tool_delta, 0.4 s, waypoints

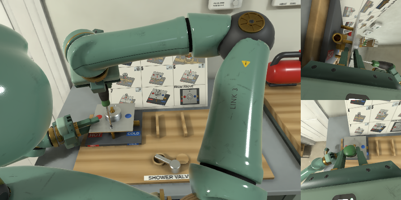R -157 339 508, -12 77 62, 98 0 19, 32. L -218 523 542, 90 0 43, 0 -100 0, 18. Base. Camera 599, -3 62 78, 100 5 0

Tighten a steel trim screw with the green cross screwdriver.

R536538481517485477468 L500500500501500500500 B500500500
